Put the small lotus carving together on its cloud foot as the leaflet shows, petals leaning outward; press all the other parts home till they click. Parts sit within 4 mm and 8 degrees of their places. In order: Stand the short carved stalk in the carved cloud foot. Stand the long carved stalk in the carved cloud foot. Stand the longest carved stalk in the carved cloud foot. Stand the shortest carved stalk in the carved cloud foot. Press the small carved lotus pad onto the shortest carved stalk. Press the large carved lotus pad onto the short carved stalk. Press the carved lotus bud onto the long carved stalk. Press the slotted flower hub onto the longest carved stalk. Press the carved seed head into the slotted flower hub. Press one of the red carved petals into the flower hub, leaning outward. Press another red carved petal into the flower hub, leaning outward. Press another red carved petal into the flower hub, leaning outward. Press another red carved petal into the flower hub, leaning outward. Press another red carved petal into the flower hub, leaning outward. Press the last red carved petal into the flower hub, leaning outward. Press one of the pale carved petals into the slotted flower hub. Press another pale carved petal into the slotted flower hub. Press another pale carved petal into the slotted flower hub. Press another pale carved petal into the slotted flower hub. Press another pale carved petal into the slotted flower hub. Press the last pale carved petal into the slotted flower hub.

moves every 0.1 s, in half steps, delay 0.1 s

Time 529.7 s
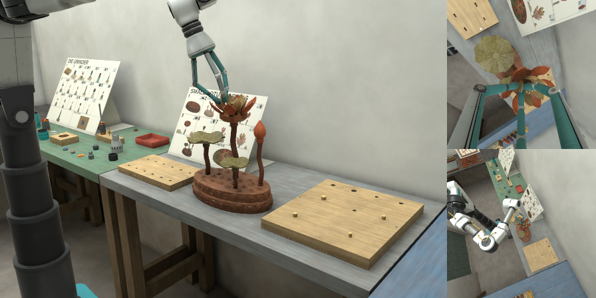C518 R498563547536593491591463481004t500486699i505502700m495502700e483477468

R496492501t500498500i501501500m498501500
R493484501t500496500i504502500m496502500
R493474501t500493500i509505499m491506499
R490464501t500496500
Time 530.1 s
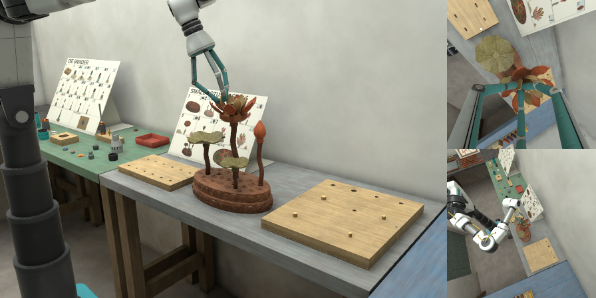C518 R497561547536593491591463481011t500482699i508504700m492504700e483477467

R490458501t500499501
R490460501t500502501
R491464502t500503500
R493474501t500503500
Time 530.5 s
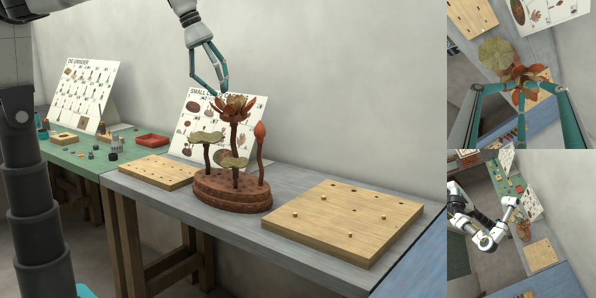C518 R496555547536593491591463481023t500480700i515508699m485509699e482475467

R493482501
R496488501
hold
hold
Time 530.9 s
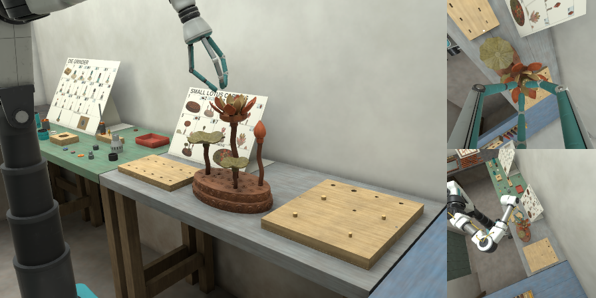C518 R496552547536593491591463481022t500483699i515508699m485509699e482474467

hold
R494492503501502499500t500497500i503502500m497501500
R490488507503506500500t500494500i505503500m495503500
R479490519508520500500i505503500
R468500533516536499500e506498527
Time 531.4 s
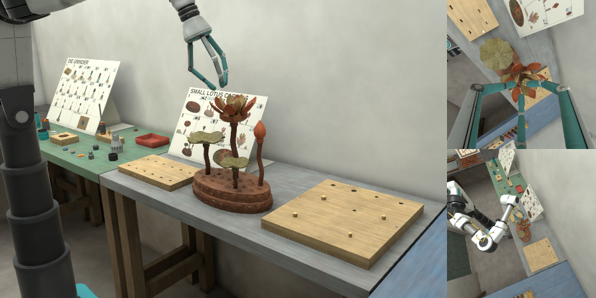C518 R495551548536593491590463479030t500478699i519510699m481511699e482473467

R454518550523556501500e509500549
R441534565528572501500e513512564
R432546574531584501500e514522574
R427554578534588501500e511530583
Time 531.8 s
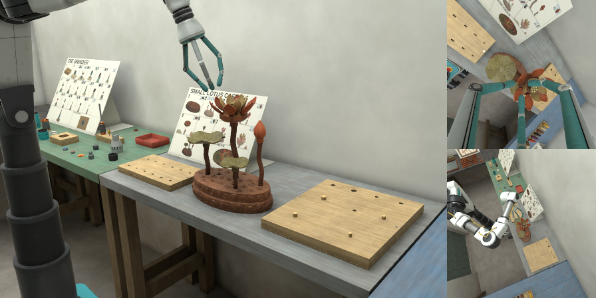C518 R488555556533594492579468447034t500477699i521511699m480512699e484473475

R426560579532590503500
R426564579532592503500
R426566579531592504500
R427568578530592503500
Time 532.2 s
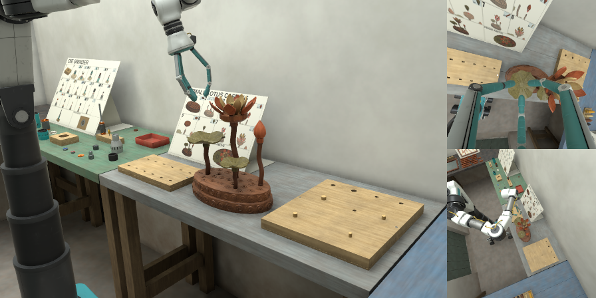C518 R477565569528596493542481411034t500477699i521511699m480512699e485478490

R426568576528592504500
R427568578528592504500
R427568578525594504500
R427568578525594504500e480558578
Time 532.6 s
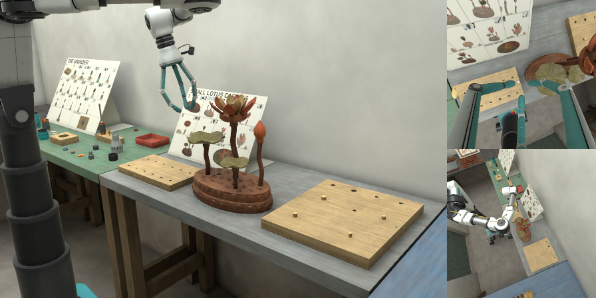C518 R465576582523597495492497400034t500477699i521511699m480512699e484487505

R426568579524594505500e476558577
R426568579524594505500
R427568578521594505500
R427568578520594506500
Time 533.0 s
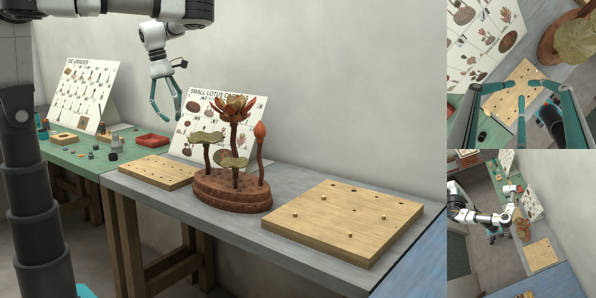C518 R453588595518598496442507419034t500477699i521512699m480512699e480497519

R427568578520594506500
R427568578517596506500
R427568578517596506500
R427568578515596508500
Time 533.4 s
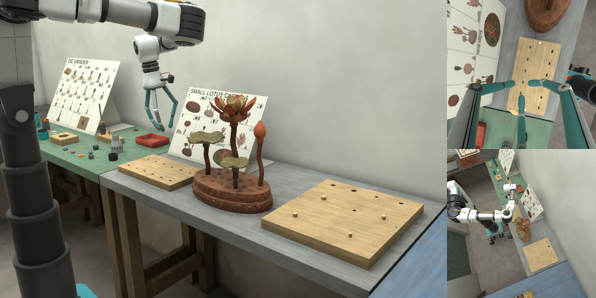C518 R442599608512599498409511461034t500477699i521512699m480512699e474508531

R427568578515594508500
R427568578512594508500
R427568578511596509500
R426568579511596509500
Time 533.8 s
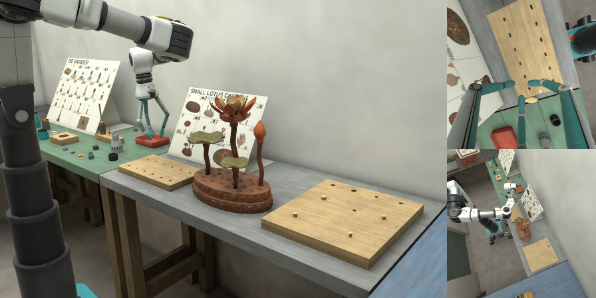C518 R430610621507600499401507514034t500477699i521512699m480512699e464519541

R427568578509596510500
R429568576508594509500
R433568569505588509500
R441564563504578507500
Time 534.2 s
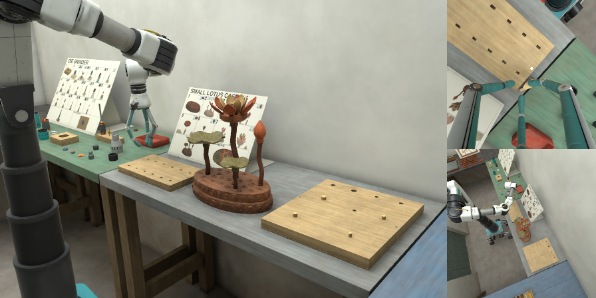C518 R418622634502600501422501563034t500477699i521512699m480512699e450529551

R454552545504558504500
R470538530503538503500
R484520515504520502500
hold
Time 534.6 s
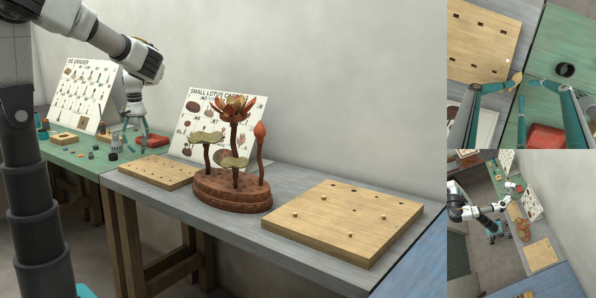C518 R411630641499600502446498584034t500477699i521512699m480512699e439534557

hold
hold
hold
R499510501
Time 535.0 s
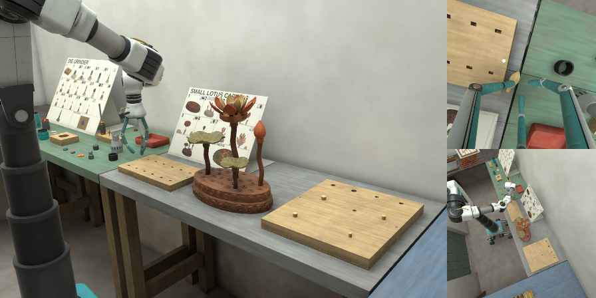C518 R411631642499600503448497585034t500477699i521512699m480512699e438535557

R499518501
R497526503
R496526501
R496526501
